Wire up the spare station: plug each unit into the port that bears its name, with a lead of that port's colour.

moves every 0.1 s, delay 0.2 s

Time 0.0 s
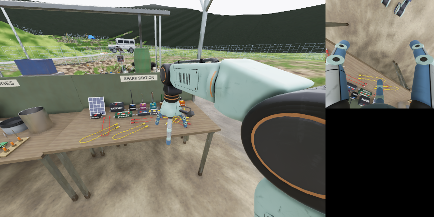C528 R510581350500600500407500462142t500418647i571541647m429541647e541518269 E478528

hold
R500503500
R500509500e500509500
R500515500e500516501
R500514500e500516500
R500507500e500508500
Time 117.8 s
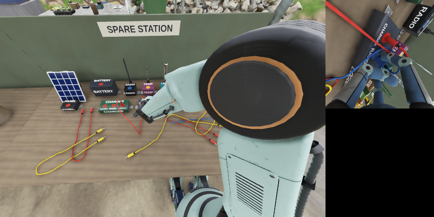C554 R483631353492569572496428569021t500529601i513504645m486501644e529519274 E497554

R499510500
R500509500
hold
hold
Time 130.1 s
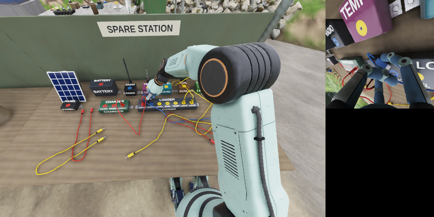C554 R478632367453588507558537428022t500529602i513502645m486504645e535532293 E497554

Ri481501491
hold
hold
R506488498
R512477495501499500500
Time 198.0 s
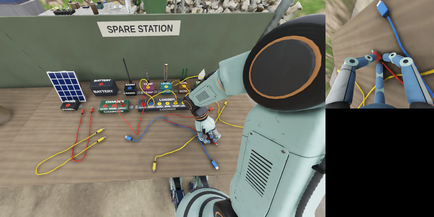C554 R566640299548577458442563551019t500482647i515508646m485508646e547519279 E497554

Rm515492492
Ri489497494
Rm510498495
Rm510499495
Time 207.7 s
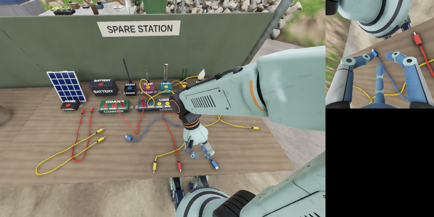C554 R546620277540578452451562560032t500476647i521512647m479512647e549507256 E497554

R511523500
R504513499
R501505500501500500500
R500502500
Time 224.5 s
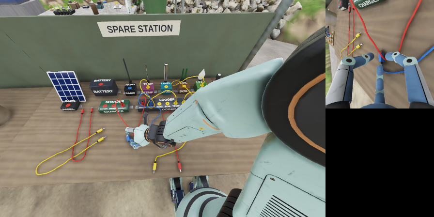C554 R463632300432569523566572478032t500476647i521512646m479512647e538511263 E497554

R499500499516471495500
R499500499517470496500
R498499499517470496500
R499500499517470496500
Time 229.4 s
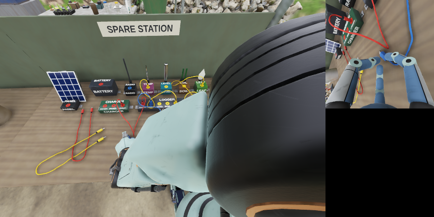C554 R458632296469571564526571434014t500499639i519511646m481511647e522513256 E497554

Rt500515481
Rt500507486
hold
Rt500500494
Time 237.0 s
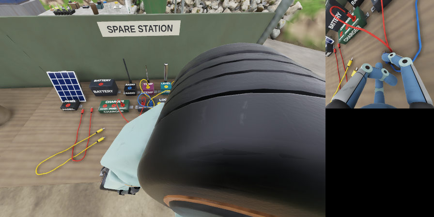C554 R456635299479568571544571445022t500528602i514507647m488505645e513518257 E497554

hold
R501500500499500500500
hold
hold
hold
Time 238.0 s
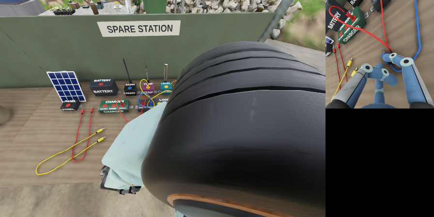C554 R456635299479568570544571445026t500528602i516510646m485507644e514517257 E497554

hold
hold
hold
hold
hold
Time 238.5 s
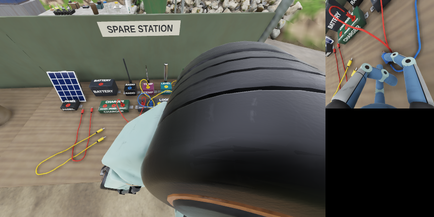C554 R456635299479568570544571445030t500528602i518511646m482510646e514517257 E497554

R499503500
R499506500
R500508500501499500500
R500507500
R500506500
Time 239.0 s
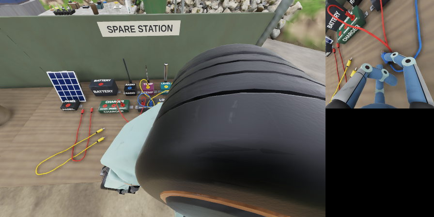C554 R456636299479568570544571444030t500528602i518511646m482510646e512518257 E497554

R500506500
Ri499500501
hold
Rm499502501
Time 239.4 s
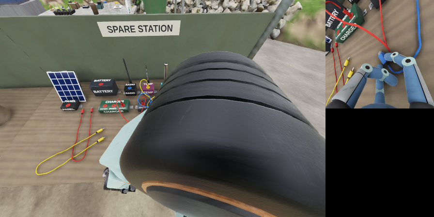C554 R456639299478568570545571446030t500528602i519510646m482510646e510520258 E497554

Rm498503501
Rm497504501
Rm497505501
Ri500500499m496506502
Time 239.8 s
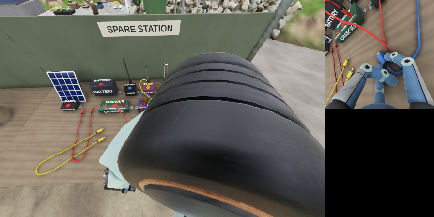C554 R456639299478568570544571445030t500528602i518510647m482509646e510520258 E497554

hold
Rm496507503
hold
hold
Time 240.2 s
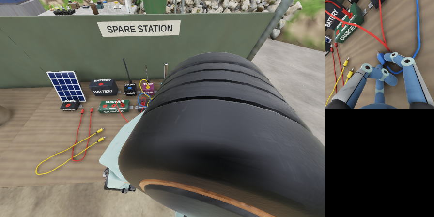C554 R456639299478568570544571445030t500528602i518510646m482510646e510520258 E497554

R500501500500503500500
R500501501500507500500m495506502
R500502501500508500500
R500503502500508500500
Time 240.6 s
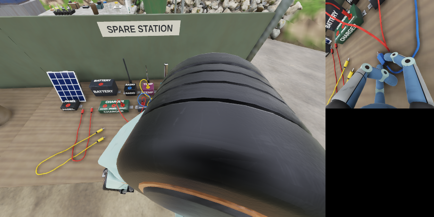C554 R456639299480568571542571444030t500528602i518510646m482511647e510520258 E497554

R500503502500506500500m496505501
Rm496505501
R500502502500501499500m495505501
hold
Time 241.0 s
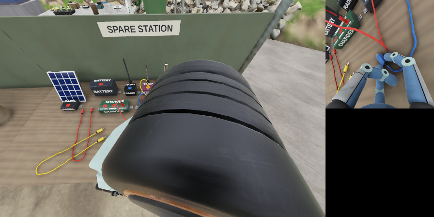C554 R456639299486568572537571440030t500528602i518510646m482511646e507521257 E497554

Rm496504502
R500502501i497499500m497503503
Ri483491493m499501502
Ri481489489m511494500
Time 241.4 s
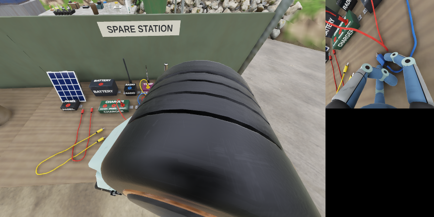C554 R456639299487568572537571440031t500528602i518510646m481510646e507521257 E497554

Ri481489487m520490488
Ri480492486
Ri478497485
Ri477502486m518494490
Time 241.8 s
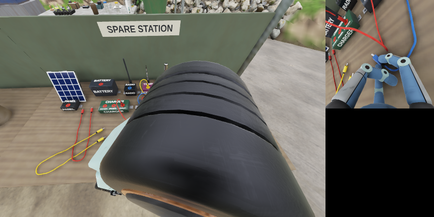C554 R456639299487568572537571440022t500528602i510498641m482506647e507521257 E497554

Ri482506490
Ri492510499m514489491
Ri503512507m511488492
Ri509512511m505487494
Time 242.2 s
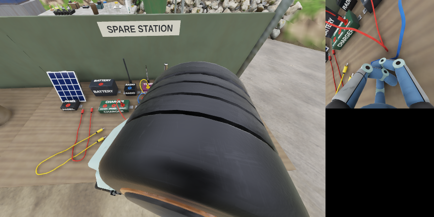C554 R456639300487568572537571440021t500528602i492492627m487510645e507521257 E497554

hold
hold
hold
hold
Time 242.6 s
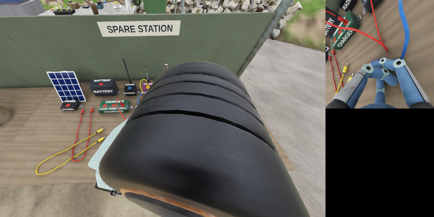C554 R456639300487568572537571440019t500528602i496493629m487510645e507521257 E497554

hold
hold
hold
Ri491506497m509492494
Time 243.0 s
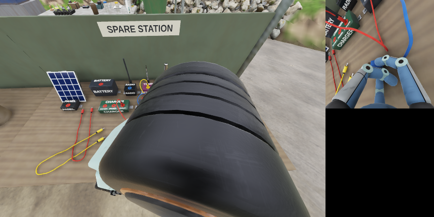C554 R456639300487568572537571440018t500528602i504496636m484507645e507521257 E497554

Ri486501492m510495495
Ri483499488m510497495
Rt500500499i482499487
Ri482499486m513498495
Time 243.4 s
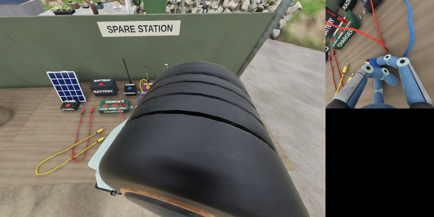C554 R456639300487568572537571440018t500528602i505498637m482504645e507521257 E497554

Ri483499487m515497494
hold
hold
hold
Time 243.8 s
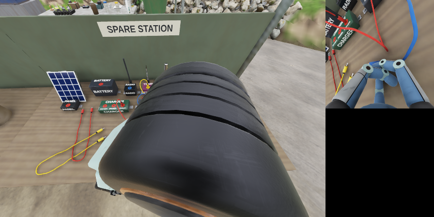C554 R456639300487568572537571440023t500528601i490493624m484508645e507521257 E497554

Rt500500501i502502504m502498498
Ri510506512m490506498
Rt500500501i516509515
Ri516511515m490504498
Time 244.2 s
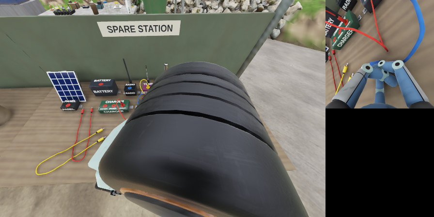C554 R456639300487568572537571440023t500528601i490492624m486509645e507521257 E497554

Ri516515513m488505498
Rt500500499i516517511m487507500
Ri519514509m487509503
Ri515507505m494509505
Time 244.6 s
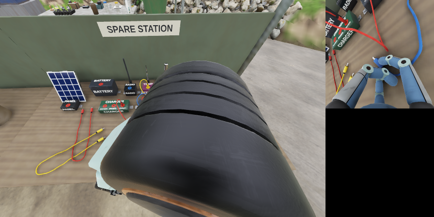C554 R456639300487568572537571440027t500528602i508505641m476512641e507521257 E497554

Rt500500501i507500501m503507504
Ri501497499m511506503
Rm515506502
Rm515507501
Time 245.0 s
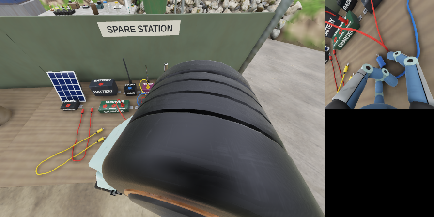C554 R456639299487568572536571440040t500528602i524513647m474513643e507521257 E497554

Rm507508502
Rm495508503
Ri498500499m482507503
Rm482501501
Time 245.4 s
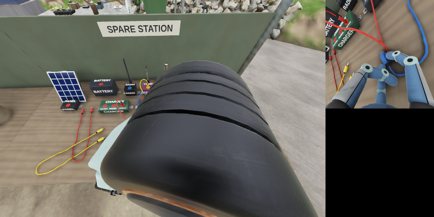C554 R456639300487568572537571440032t500528602i523511647m489514644e507521257 E497554

R500500500m481496500
R500497500m480497499
R501495500499502502500i501500500m483501499
R503495500499504506500i500500501m500503502
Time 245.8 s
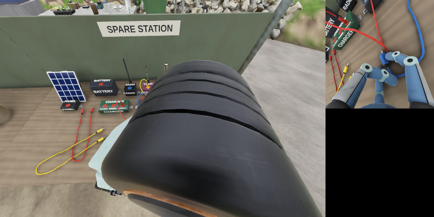C554 R456639300487568572537571440039t500528602i522512646m473511644e507521257 E497554

R504496501498505508500m510504503
R504496501497506508500m513502502
R504496501497506508500i499501500m509500501
R504497501498506508500
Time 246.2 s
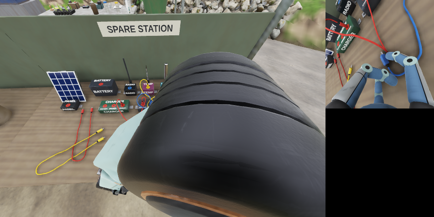C554 R457637300486569571527572436041t500528602i522512647m470514646e510519257 E497554

R503498501499505506500
hold
Rm501500500
hold
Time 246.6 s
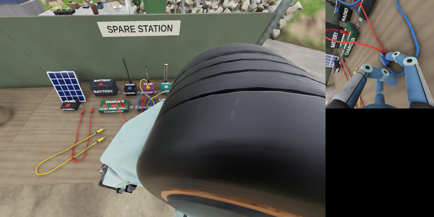C554 R459636300485569571515572433037t500528602i521513647m476513646e513518257 E497554

hold
R499502501
R498504501
R498506501
R500506501
R502505501
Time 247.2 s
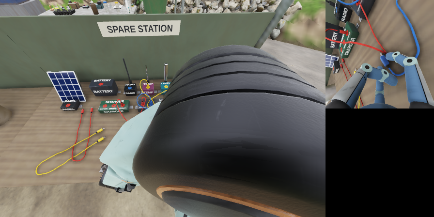C554 R458636300485569571515572433037t500528602i521513647m477513646e512518257 E497554

R503504500
R503503500
R504502501
R505501501
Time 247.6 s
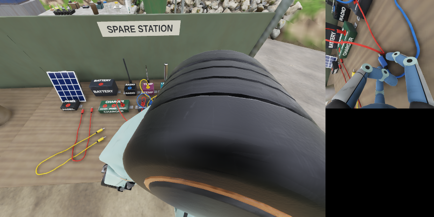C554 R459639301485569571515572433037t500528602i521513647m477513646e511519258 E497554

R504501501
R502502501
R501504501
Ri501500500m501501501
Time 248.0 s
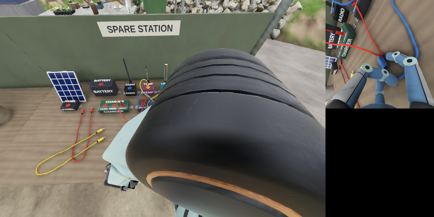C554 R461639301485569571515572433037t500528602i521513647m477513646e511519259 E497554

Ri502502501m501503502
Ri503504502m501506502
Ri504505502m500508502
Ri504507503m499511502
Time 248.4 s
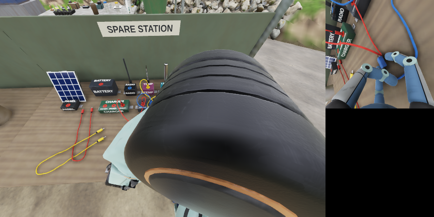C554 R461640301485569571515572433035t500528602i521511646m477511646e511520259 E497554

R501499500i505508503m498513502
R501497500499501500500
R500497499499508500500
R499499498500515500500
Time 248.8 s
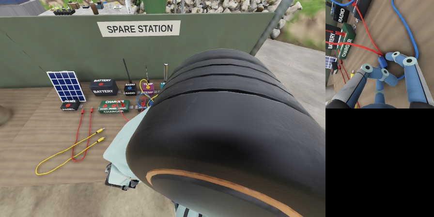C554 R461639301485569571514573433037t500528602i521513647m478513647e511519259 E497554

R497501498500518500500i496493497m499492498
R497502498499517499500i493489494m498487496
R498504499500512499500m498486496
R499506499i499499499m500499499
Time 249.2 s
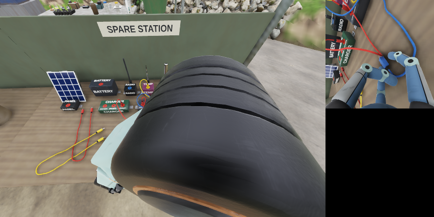C554 R461638301497569572502572431041t500528602i524516648m478518647e508521257 E497554

R500507500i502504502m501505502
Ri503505503m501507502
Rm500505502
Ri504508504m500509503
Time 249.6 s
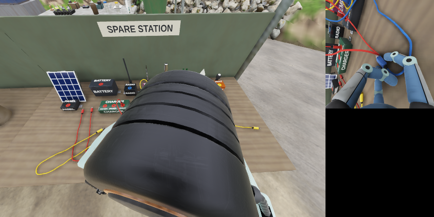C554 R460640300505569572495572431033t500528602i519509644m477509645e504523257 E497554

R500500500i506511505m500513503
Ri508513505m499517503
Ri510515504m498519502
Ri511515503m497519502
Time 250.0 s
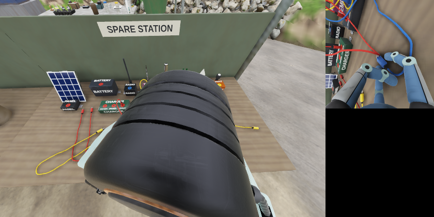C554 R460640301505569572495573431034t500528602i520510646m478511647e504523257 E497554

Ri512514502m496519501
R501506499
R502510499
R502513498498500499500
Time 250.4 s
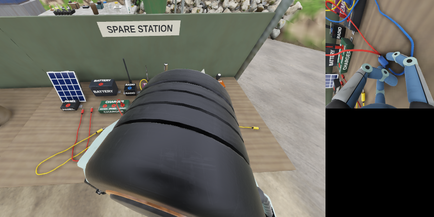C554 R460639301505569573495573432037t500528602i522514647m479515647e504523257 E497554

Ri499500501m497500501
R502511499m496502502
Ri499507503m496506504
R501507502i500514504m497514505
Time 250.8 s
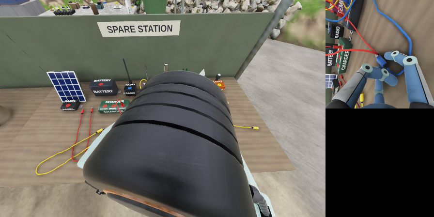C554 R460641300505569572495572431033t500528602i521507645m477508645e503523258 E497554

R501505503i502522504m498521504
R501502502i506525504m496524504
R501500501
R502501497
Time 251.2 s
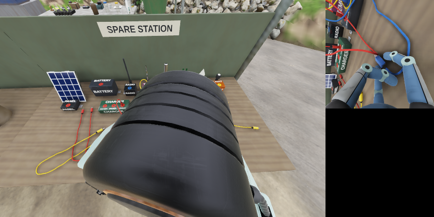C554 R460640300505569572495572431033t500528602i519508646m477509646e503523257 E497554

R503503495
R502507496
R502510497
R501511498
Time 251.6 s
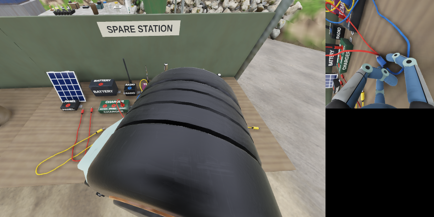C554 R461639299505569572495572431038t500528602i519515647m476514648e505522257 E497554

R501511499
R501511499
hold
Ri503501500m502503499
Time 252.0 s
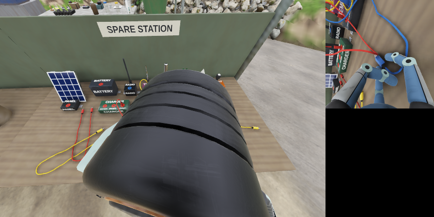C554 R461640299505569572495572431035t500528602i519512646m475511647e504523257 E497554

Ri505503501m503506498
Ri490495501m515499499
Ri485495496m514500501
Ri486497496m510501502
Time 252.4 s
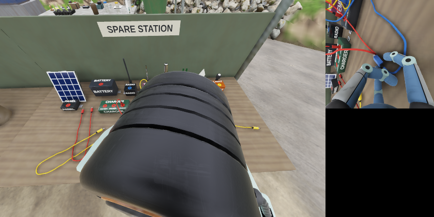C554 R461641299505569572495572431032t500528602i519507645m477507645e504523257 E497554

Ri491501498m503506503
Rm502509502
Ri493501499m501510502
Ri494501499m501510502
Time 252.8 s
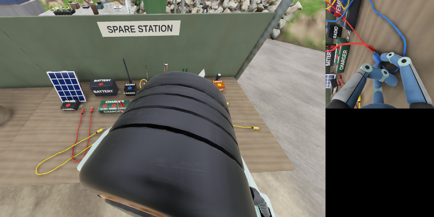C554 R461641298505570572495572431024t500528602i514503646m482502647e503523257 E497554

Ri494501499m500510502
Ri495501500m499510503
Ri496502500
Ri497502500m498510503
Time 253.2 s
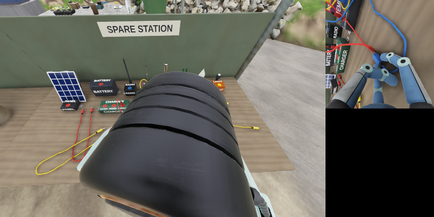C554 R462641299505569572495572431024t500528602i513503646m482502647e503523257 E497554

Ri498502500m497510503
Rm496510503
Ri486498493m516500495
Ri481495489m523496489
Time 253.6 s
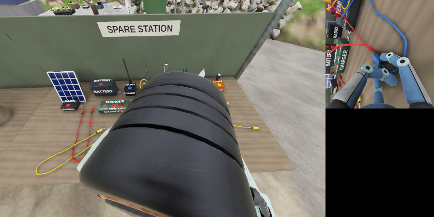C554 R462641299505569572495572431024t500528602i514502647m482502647e503523257 E497554

hold
Ri482497490m521498490
Rm519499491
Ri481499491
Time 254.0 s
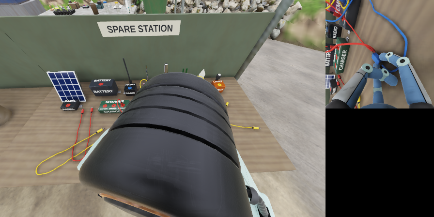C554 R462642299505570572495572431022t500528602i513500645m484500645e503524257 E497554

hold
Rt500500499m519500492
hold
hold
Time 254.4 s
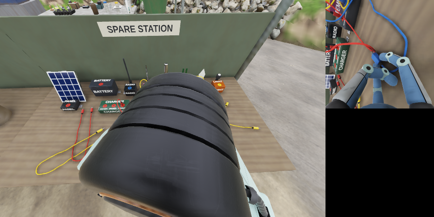C554 R462642299505570572495572431022t500528601i513500645m484499645e503524257 E497554

hold
R499496501
R498492501
R493488500
R488485500
R481483507
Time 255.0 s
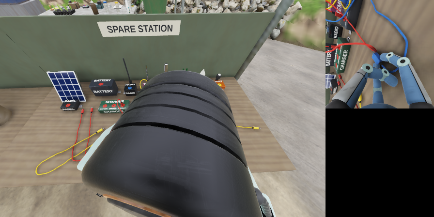C554 R461640299505570571495572430022t500528601i513503646m485499645e504523257 E497554

R476480515500501501500
R475476520501505506500
R477472522502510513500
R482472522502516519500
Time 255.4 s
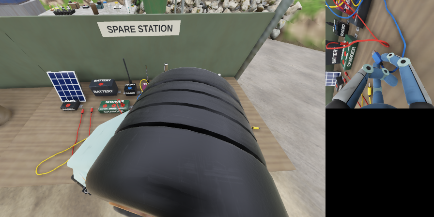C554 R453633302505570571495572430021t500528601i513504647m486498644e505522256 E497554

R487475521502521523500
R491479520502523524500
R493481520502523524500
R494481521502524524500
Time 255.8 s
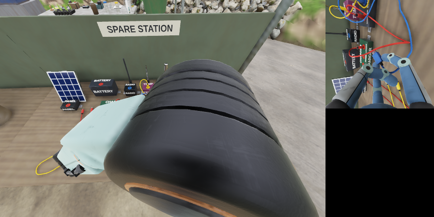C554 R445621311504569572461567437021t500528601i513506647m487497644e508521258 E497554

R496483521502524524500
R497485521503524524500
R497485521503524524500
R497486522502524523500
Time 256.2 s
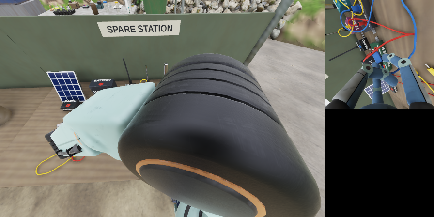C554 R442613320505569572421547460021t500528601i513507647m488496643e509521260 E497554

R498487523502524523500
R499489523502524523500
R499489524503524523500
R500489525503524523500
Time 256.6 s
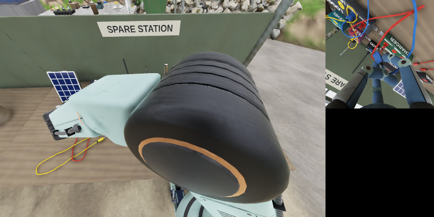C554 R441607330507569572401516495021t500528601i513507647m488495643e509522263 E497554

R500490525503524522500
R501491526503524523500
R500493526503524523500
R501493527504524522500
